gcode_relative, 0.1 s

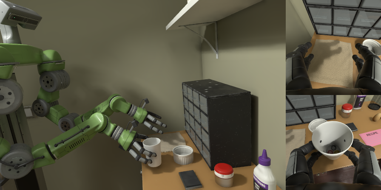R 539 -89 75, 81 -15 -57, -19 -98 0, 59, tips 18 -38 146, 18 36 146, -18 34 146, -18 -36 146. L 601 126 113, 81 7 -58, 8 -100 0, 114, tips 18 65 147, 18 -65 147, -18 -65 147, -18 65 147. Camera 530 -804 471, 0 98 -20, 99 -3 -12

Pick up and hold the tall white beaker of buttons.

T1 G91 G1 X1.1 Y-17.9 Z2.2 A0.1 B0.0 C-0.4 S44.2
T2 G91 G1 X3.0 Y-19.5 Z-2.1 A0.0 B-0.3 C-1.2 S114.3
